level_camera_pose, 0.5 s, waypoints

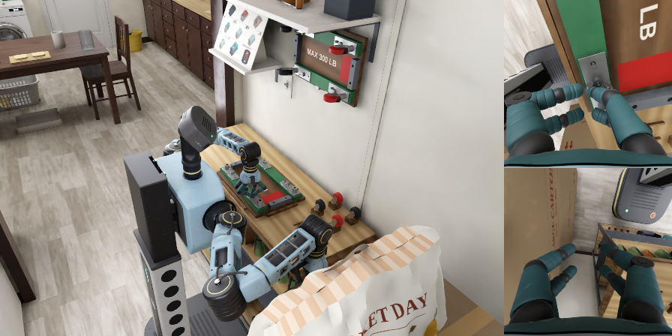R 185 968 794, 0 100 1, -63 0 77, 33, tips 19 -25 131, 19 25 131, -19 25 131, -19 -25 131. L 1 1051 1328, 1 100 0, 97 -1 25, 0, tips 1 4 134, 19 -13 106, -19 -13 105, -19 13 106. Base. Camera 1129, 0 57 82, 100 -1 0
R546742449500600501437500577033t500500500i500500500m500500500r500500500 L500763582501600500597499525000t500500500i500500500m500500500r500500500 B500500500

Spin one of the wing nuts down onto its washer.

R546742449501600500437500577033t500499500 L507763588501600500597499525000t500495497 B500500501
